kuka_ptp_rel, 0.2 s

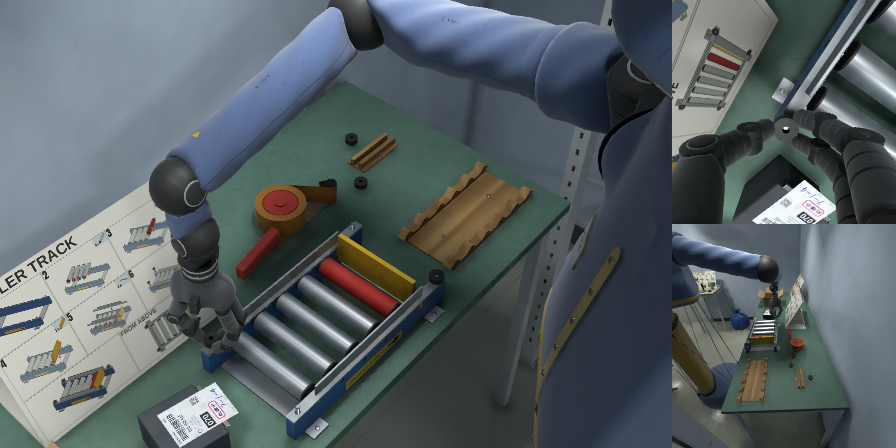R joints 74 38 -97 99 -76 -15 -30, 720 -197 94, 1 -1 -100, -100 1 -1, 18, tips 0 -22 176, 15 19 178, -15 19 178. Torso joints 890. Base. Camera 296 779 1460, 14 -68 -72, -98 -20 1

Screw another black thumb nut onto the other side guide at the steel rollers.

PTP_REL {A1 -1.64, A2 0.15, A3 2.55, A4 -0.37, A5 -1.52, A6 -0.60, A7 20.40}
GRIP(3.1)
